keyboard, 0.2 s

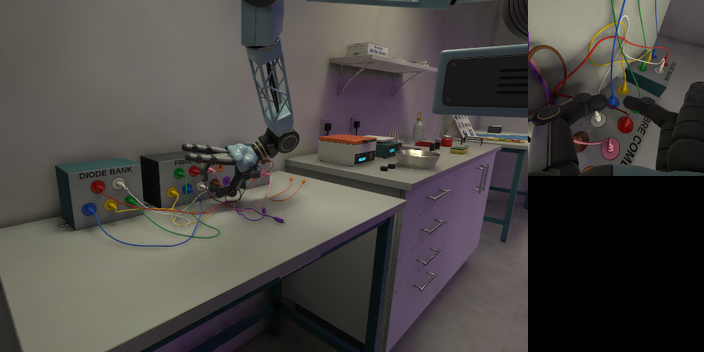R -170 255 926, -83 51 -22, -41 -83 -39, 24, tips 0 -26 157, 30 121 160, 0 22 160, -30 124 157. Camera 330, 0 24 97, 100 -2 0

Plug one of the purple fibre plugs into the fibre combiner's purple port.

> d34 r19 s10 i3 e6 l4 thumb 0 2 1 index 0 2 -2
